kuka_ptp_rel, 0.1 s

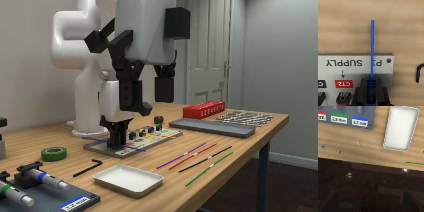R joints 27 13 8 107 -2 59 -145, 500 -37 987, 0 0 -100, 0 100 0, 89. L joints 57 -22 -32 172 -25 30 41, 274 197 846, 0 0 -100, -14 -99 0, 14. Camera 686 -372 1033, -45 88 -15, 89 45 0

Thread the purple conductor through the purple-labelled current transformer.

L: PTP_REL {A1 -0.42, A2 -1.50, A3 0.47, A4 -0.16, A5 0.04, A6 1.65, A7 0.45}
